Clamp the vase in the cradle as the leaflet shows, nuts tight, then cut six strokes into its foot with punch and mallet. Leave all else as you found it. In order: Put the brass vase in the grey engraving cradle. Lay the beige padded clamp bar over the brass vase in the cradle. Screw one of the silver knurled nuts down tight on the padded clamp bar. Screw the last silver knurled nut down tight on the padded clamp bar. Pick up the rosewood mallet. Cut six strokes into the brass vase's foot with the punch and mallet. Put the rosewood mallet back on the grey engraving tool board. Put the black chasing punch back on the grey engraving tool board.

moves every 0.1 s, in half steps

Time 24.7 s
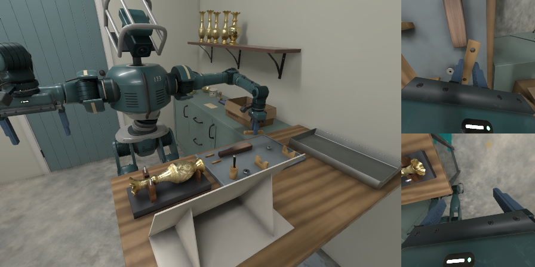C527 R389565368501600500412500453110e326543394 L571611470500600500491500600021e548553542

L420462430500528500500
L419462431500528500500e526502446
L419462431499528502500e528498438
Re497496503 L420462430499528502500e528494428
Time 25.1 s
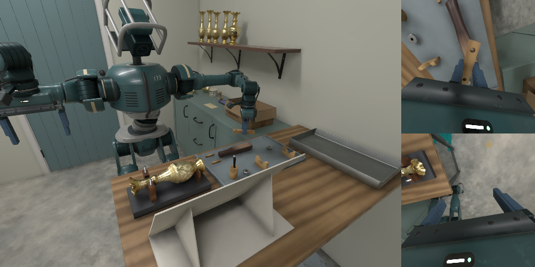C527 R389565368500600500412500453110e326542394 L554603456500600500512500599021e554553531

L420462430500530500500e525496419
L419462429500530500500e522492412
L418468430502528501500e519490404
L417474427502528501500e514490398
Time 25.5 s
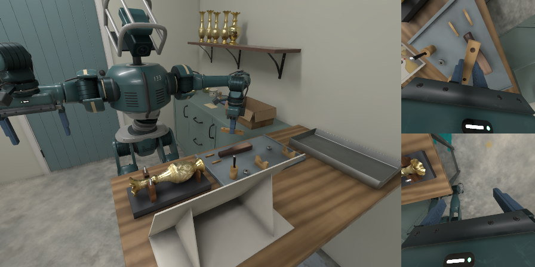C527 R389565368500600500412500453110e326543394 L537595441501600500532499595021e558552512

L416480426499530502500e505492393
L416488426499530502500e496490391
L416492426499528502500e487492389
L416498426499528502500e479492390
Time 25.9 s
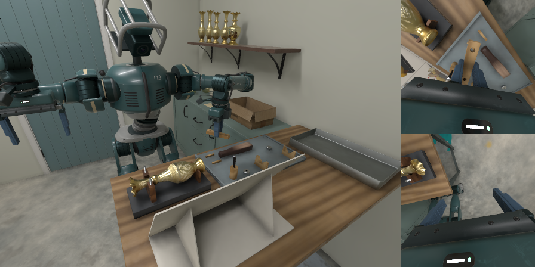C527 R389565368500600500412500453110e326543394 L519592426500600501552499586021e557550489

L416504426499528502500
L416508426500528500500
L414510425500528500500
L414510425497528500500
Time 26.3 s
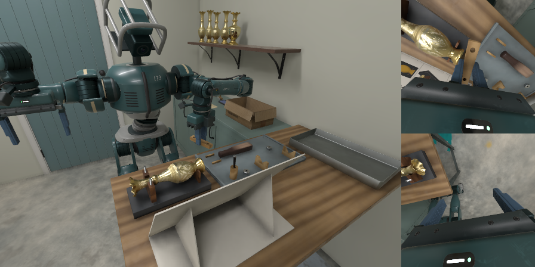C527 R389565368500600500412500453110e326542394 L501593410500600501568499573021e549550466

L415510428497530500500e441500408
L416510426499530502500e436496414
L416510426499528502500e429496419
L424508432497526500500
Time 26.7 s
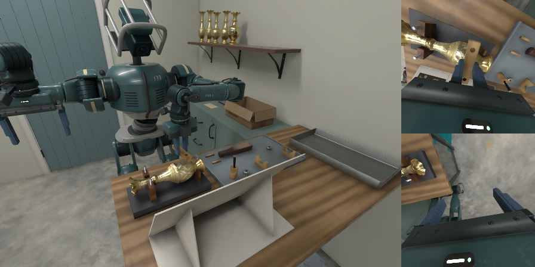C527 R389565368500600500412500453110e326543394 L483595395500600501582500557021e535549447

L436506442497522500500
L458504460499514502500
L481504482500506500500
hold
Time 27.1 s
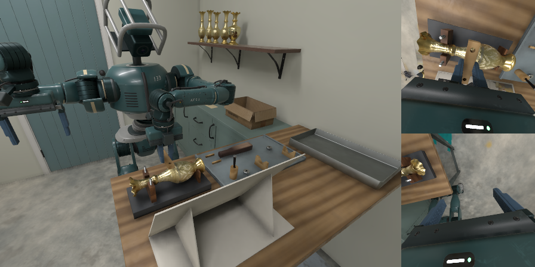C527 R389565368501600500412500453110e326543394 L472596387500600501588500547021e526550439

hold
hold
hold
L477500487
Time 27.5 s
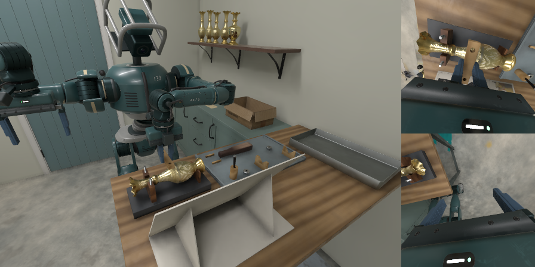C527 R389565368501600500412500453110e326543394 L473596387500600500588500547021e526550439

L453502472
L438504465
L440508466
L452518474
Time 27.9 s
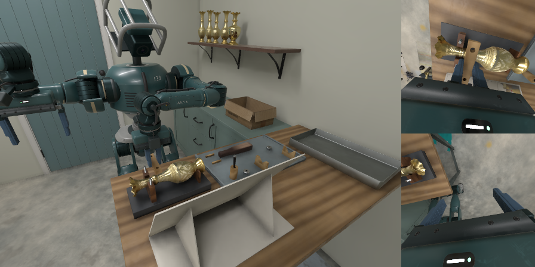C527 R389565368501600500412500453110e326543394 L462597381500600501588499547021e515550433

L467528481497500500500
L483530489
L495526496
L500524500e503508500
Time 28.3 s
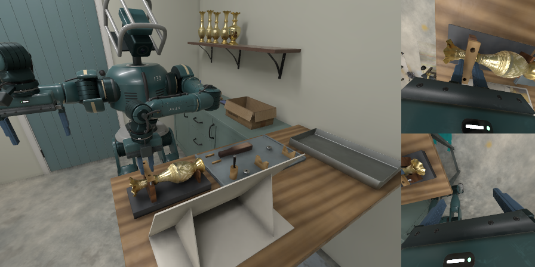C527 R389565368501600500412500453110e326543394 L457603378500600500588500547021e510553431

L502526501e503504500
L500526500
L500522500
L500514500
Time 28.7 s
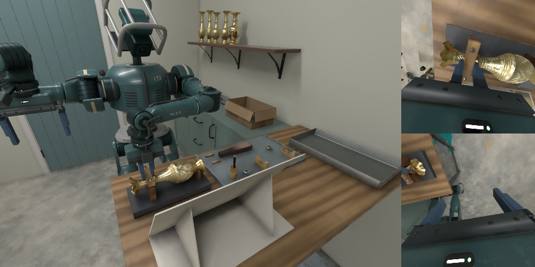C527 R389565368501600500412500453110e326543394 L457608378500600500588500547021e511555431

hold
hold
hold
L500500500502500501517
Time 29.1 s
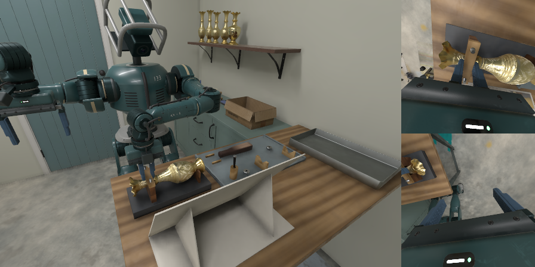C527 R389565368501600500412500453110e326543394 L457609378500600500588500547022e511555431

hold
L500500500500500500500
hold
hold
hold
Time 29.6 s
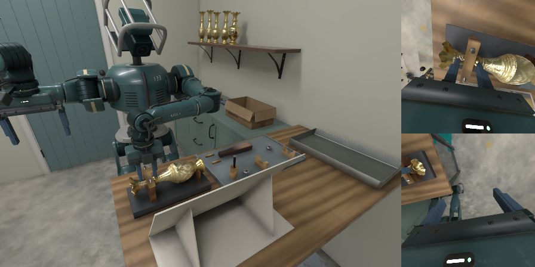C527 R389565368501600500412500453110e326543394 L457609378500600500588500548038e511555431

L504466501500496500500
L512436504500488500500
L541436516500476500500
L575462528500468500500
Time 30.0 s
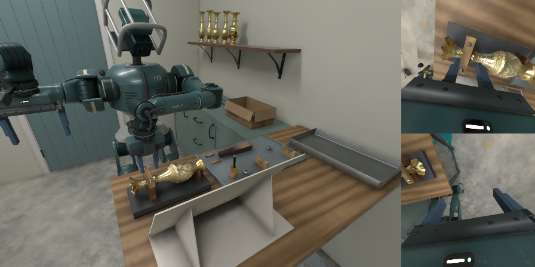C527 R389565368501600500412500453110e326543394 L459601379500600500585500553038e514551432

L600478535500464500500
L608486539500464500500e584492558
L606490540503464500500e577492560
L606490540503462500500e570498563
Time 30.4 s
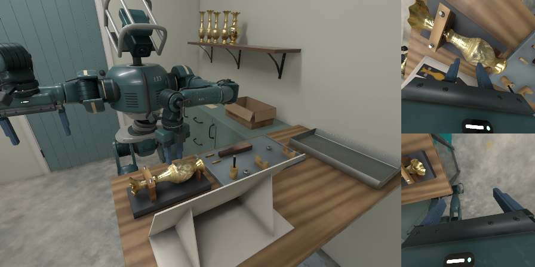C527 R389565368501600500412500453110e326543394 L482596387500600499566500575038e531549444

L608488539500462500500e565498566
L609490540500464500500e560496569
L608490539501464498500e553494571
L608488539501464498500
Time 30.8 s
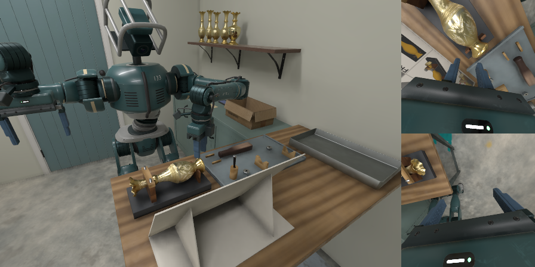C527 R389565368501600500412500453110e326543394 L502594394500600499547501588038e545549458

L606490540502464501500
L608490539502464501500
L606500538501462498500
L602510537501460498500
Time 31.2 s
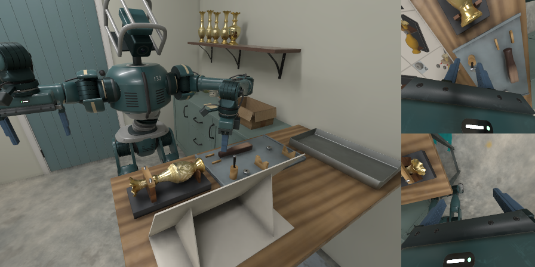C527 R389565368501600500412500453110e326543394 L528592403500600500518500598038e553549473

L593528535500460500500e520508558
L586542531500460500500
L575562528501462498500
L563576523501462498500
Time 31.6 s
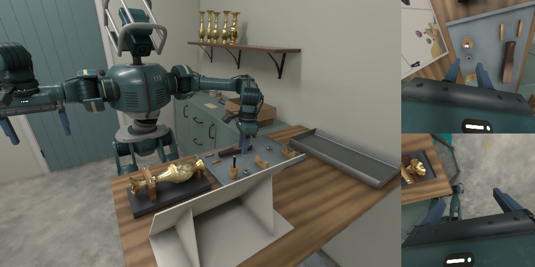C527 R389565368501600500412500453110e326543394 L546600409500600500489500599038e556553483

L547576518500468500500
L531564513500476500500
L516538505498486499500
hold
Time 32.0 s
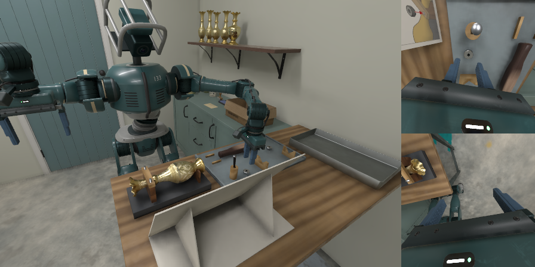C527 R389565368501600500412500453110e326543394 L554613412500600500471500596038e557558487

hold
hold
L500500500
L500504500500500500508
L496526502
